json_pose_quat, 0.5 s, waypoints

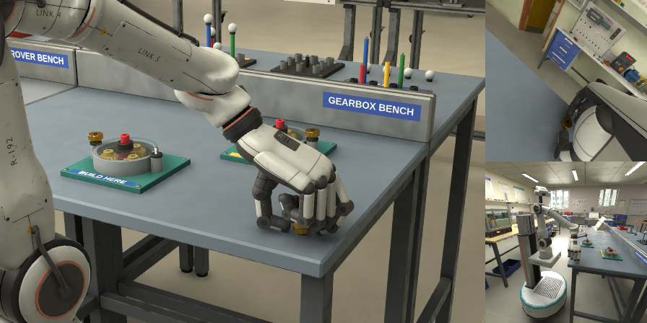R 461 -158 -1, 3 -5 -100, 31 -95 6, 20, tips 23 38 154, 24 96 156, 9 62 105, -14 57 94, -30 56 84. Base. Camera -458 -687 536, 76 53 -36, 57 -82 0
{"arm": {"position": [0.461, -0.158, -0.001], "rotation": [0.027, 0.987, 0.156, 0.009], "gripper": 0.020, "thumb": [0.023, 0.038, 0.154], "index": [0.024, 0.096, 0.156], "middle": [0.009, 0.062, 0.105], "ring": [-0.014, 0.057, 0.094], "little": [-0.030, 0.056, 0.084]}, "base": [0.000, 0.000, 0.000]}

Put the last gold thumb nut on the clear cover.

{"arm": {"gripper": 0.012, "thumb": [0.024, 0.042, 0.154], "index": [0.025, 0.090, 0.156], "little": [-0.030, 0.056, 0.083]}}
